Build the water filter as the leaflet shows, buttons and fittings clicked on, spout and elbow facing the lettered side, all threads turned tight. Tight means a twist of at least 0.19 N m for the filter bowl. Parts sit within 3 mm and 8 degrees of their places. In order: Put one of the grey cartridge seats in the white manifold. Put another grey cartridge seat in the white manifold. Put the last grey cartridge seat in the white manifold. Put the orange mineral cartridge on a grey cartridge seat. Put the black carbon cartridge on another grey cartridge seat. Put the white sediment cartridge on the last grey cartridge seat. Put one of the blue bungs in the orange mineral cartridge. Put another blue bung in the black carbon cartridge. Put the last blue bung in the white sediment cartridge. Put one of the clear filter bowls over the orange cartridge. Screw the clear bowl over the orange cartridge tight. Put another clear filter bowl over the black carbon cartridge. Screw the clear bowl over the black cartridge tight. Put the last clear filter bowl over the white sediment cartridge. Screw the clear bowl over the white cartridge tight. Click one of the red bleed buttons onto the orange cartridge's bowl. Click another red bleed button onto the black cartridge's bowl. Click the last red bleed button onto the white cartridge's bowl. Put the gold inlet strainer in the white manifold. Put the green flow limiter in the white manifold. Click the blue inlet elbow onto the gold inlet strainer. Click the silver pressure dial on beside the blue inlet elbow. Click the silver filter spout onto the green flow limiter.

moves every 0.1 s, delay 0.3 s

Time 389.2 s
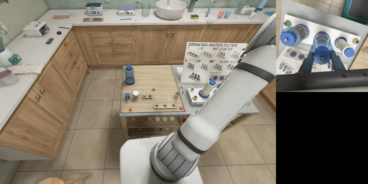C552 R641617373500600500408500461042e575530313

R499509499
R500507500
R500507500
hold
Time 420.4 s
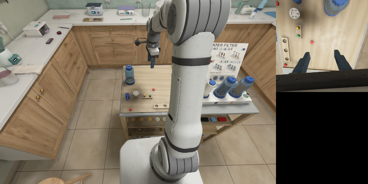C552 R517621404500600500477500597061e526523321

R452502511500483501500
R462502509500487501500
R474502506500491501500
R487500503501495500500
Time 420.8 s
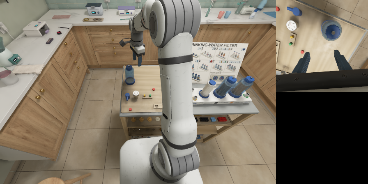C552 R495623410500600500451500587061e517528327

R495500501
R499499500
hold
hold
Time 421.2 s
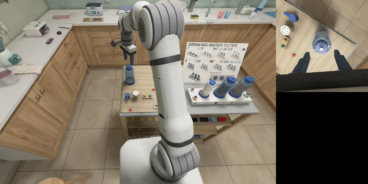C552 R484624412500600500440500580061e511532330

R501508498
R501517498
R500524498
R500525499
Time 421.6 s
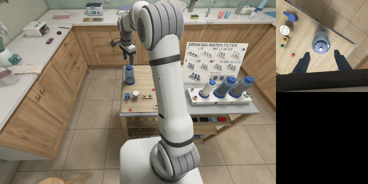C552 R483624413500600500439500579061e511531330

R500523499
R500519500
R500511500
hold
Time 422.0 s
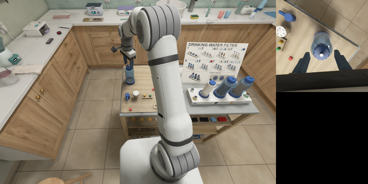C552 R483633412500600500439500579061e510533332

hold
R500499500500500500474
hold
R500500500
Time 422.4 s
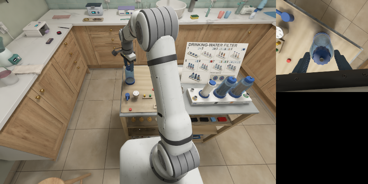C552 R483637412500600500439500579061e510535334

hold
hold
hold
hold
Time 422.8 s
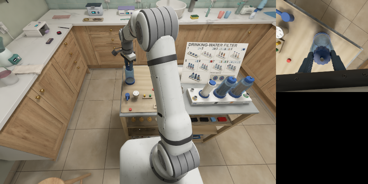C552 R483637412500600500439500579042e510535334

R500500500500500500490
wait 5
R500489500
R503479499500499500500
R517473495500494500500
R534475490500489501500
R547478486500485501500
R552479484500482500500
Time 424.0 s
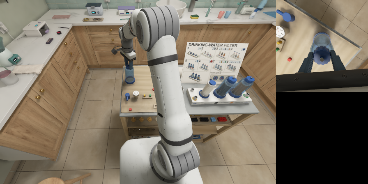C552 R484633412500600500439500579042e510533332

R554479484500481499500
R555479484500481499500
R555480484500482500500
R555480484500482500500
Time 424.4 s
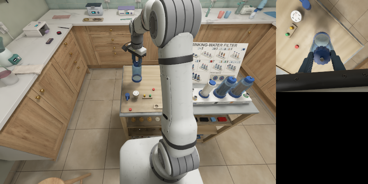C552 R500624407499600501424499566042e519526324

R555480484500482499500
R555479484500481499500
R554479484500481499500
R554479485500481499500
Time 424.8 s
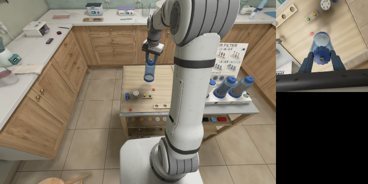C552 R522616400499600501410499544042e528520315

R555480485499482499500
R555480485500482500500
R555479484500481500500
R555479484500481499500
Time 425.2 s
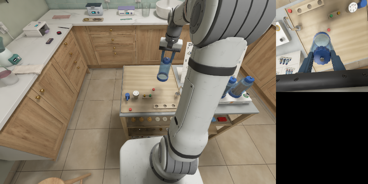C552 R544608394500600501402499519042e535517307

R554480485500481499500
R552482485500481499500
R548484486500482500500
R545487487500483499500
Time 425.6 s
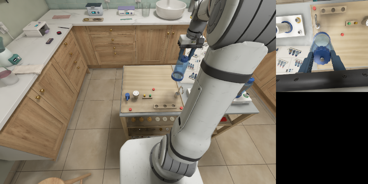C552 R563601388499600500400499496042e540515302

R548491487500484499500
R554493485500484499500
R556496484500483500500
R552498485500483500500
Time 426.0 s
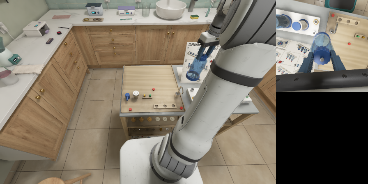C552 R586593381499600500405499468042e545515300

R538501489500487499500
R524503493500492499500
R511503497500496499500
hold
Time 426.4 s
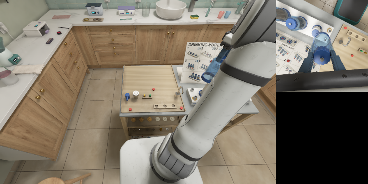C552 R607592375499600500416499446042e553517301

hold
hold
hold
hold
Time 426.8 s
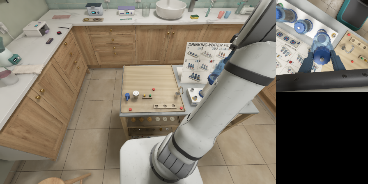C552 R614593373500600500420500440042e556518302

R500507499
R501517499
R501528499
R501534500
R500539500
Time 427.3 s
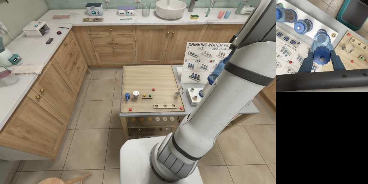C552 R614594373500600500420500440042e556518302

R500540500
R500540500
R500536500
R500527500
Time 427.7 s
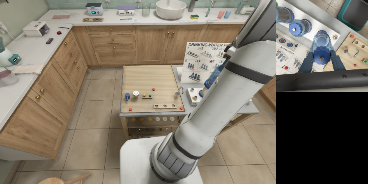C552 R614607373500600500420500440042e558519304

R500518500
R500512499
R500509499
R500507500
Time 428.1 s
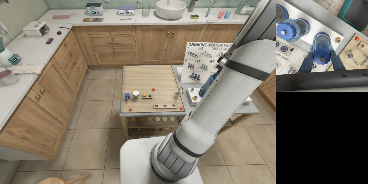C552 R614622373500600500420500440042e561522308

R500506500
R499505500
hold
hold
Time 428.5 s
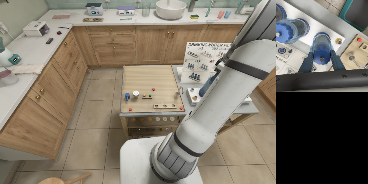C552 R614626373500600500420500440042e562523310

R500505500500517501500
R500505500500535501500
R500504501500549500500
R501502500500554500500
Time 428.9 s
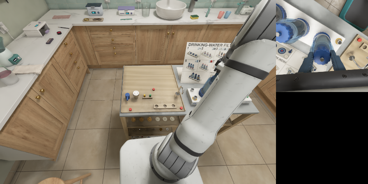C552 R614626373500600500419500441042e562523310

R501502500500557500500
R501502500499558500500
R501502500499559500500
R501502500499559500500
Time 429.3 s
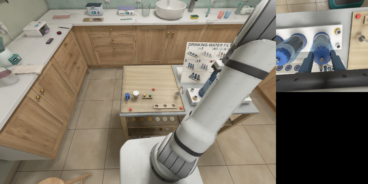C552 R614627373500600500400500505042e562523310

R501502500499558500500
R501502500499558500500
R501502500499558501500
R501502500499558501500
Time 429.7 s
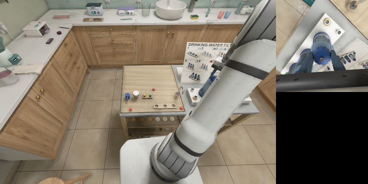C552 R614627373500600501435500576042e562523310

R501502500499558501500
R501502500499559501500
R501502500499559501500
R501502499499558501500
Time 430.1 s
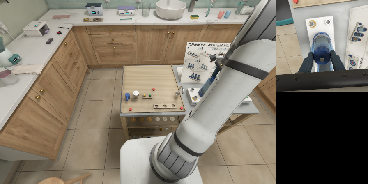C552 R614627373501600501510499600042e562523310

R501501499499558501500
R501501499500559501500
R501501499500559501500
R501501499500557501500
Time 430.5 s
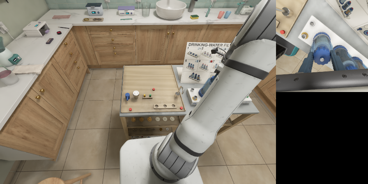C552 R614627373501600500579499561042e562523310

R501501499500552501500
R501500499500545501500
R501500499500528501500
hold
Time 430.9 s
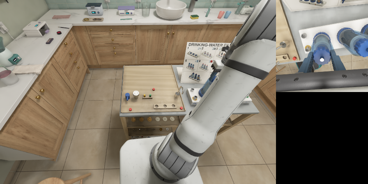C552 R614627373501600500599499486042e562523310

R501500499500502501500
hold
hold
R500500499
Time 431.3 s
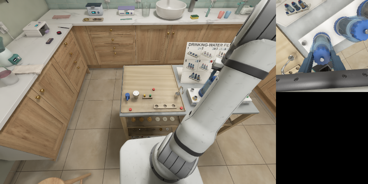C552 R614627373501600500589499455042e562523310

R500500500500500501511
hold
hold
hold
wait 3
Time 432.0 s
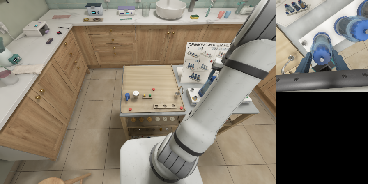C552 R614627373501600500589499455053e562523310

hold
R500500499500483500500
R500500500500466500500
R500499500500452500500
R500499500500446500500
R500500500500443500500
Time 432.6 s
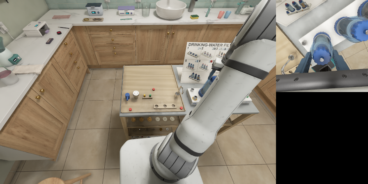C552 R614627373500600500590500456053e562523310

R500500500501442500500
R500500500501442500500
R500500499500442500500
R500500500500442500500
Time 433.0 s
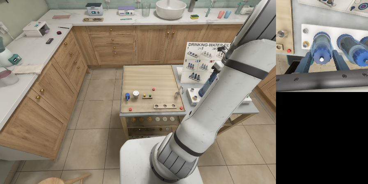C552 R614627373500600500595500532053e562523310

R500500500500442500500
R500500500500442500500
R500499500500442500500
R500500500500443500500
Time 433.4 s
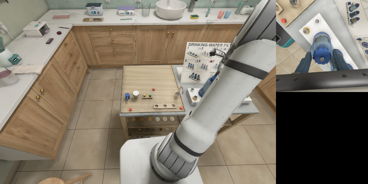C552 R614627373500600500551500586053e562523310

R500500500500443500500
R500500499500442500500
R500499500500442500500
R500500500500442500500
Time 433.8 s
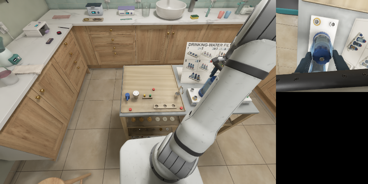C552 R614627373500600500464500593053e562523310

R500500500500442500500
R500500500500442500500
R500500500500442500500
R499500500500442500500
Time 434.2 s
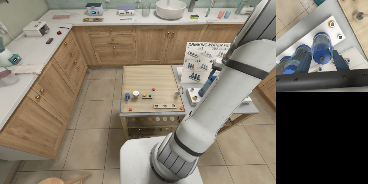C552 R614627373500600500412500547053e562523310

R500500500501442500500
R500500500501443500500
R500500499500443500500
R500500500500442500500
